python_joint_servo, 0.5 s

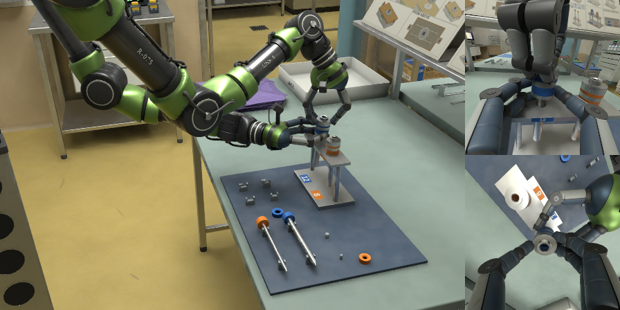R joints -9 30 84 -31 -89 -131, 672 -183 200, -1 1 -100, -69 72 1, 28, tips 0 -21 144, 12 24 146, -12 24 147. L joints -31 17 59 111 -34 -25, 665 -176 162, 92 -38 -1, -38 -92 0, 23, tips 0 24 145, 12 -22 146, -12 -12 146. Torso joints 739. Base. Camera -81 -1025 735, 43 75 -50, 86 -51 -2
right.servo_j([-0.161, 0.522, 1.459, -0.549, -1.548, -2.285])
right.gripper.move(0.028)
right.move_thumb(0.000, -0.021, 0.144)
right.move_index(0.012, 0.024, 0.146)
right.move_middle(-0.012, 0.024, 0.147)
left.servo_j([-0.548, 0.304, 1.024, 1.937, -0.587, -0.435])
left.gripper.move(0.023)
left.move_thumb(0.000, 0.024, 0.145)
left.move_index(0.012, -0.022, 0.146)
left.move_middle(-0.012, -0.012, 0.146)
torso.move(0.739)
base.move(0.000, 0.000, 0.000)

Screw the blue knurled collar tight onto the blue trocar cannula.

right.servo_j([-0.161, 0.491, 1.503, -0.512, -1.473, -2.392])
right.gripper.move(0.013)
right.move_thumb(0.000, -0.003, 0.138)
right.move_index(0.012, 0.007, 0.141)
right.move_middle(-0.012, 0.005, 0.140)
left.servo_j([-0.555, 0.282, 1.059, 1.931, -0.570, -0.426])
left.gripper.move(0.032)
left.move_thumb(0.000, 0.029, 0.144)
left.move_index(0.012, -0.027, 0.146)
left.move_middle(-0.012, -0.017, 0.146)
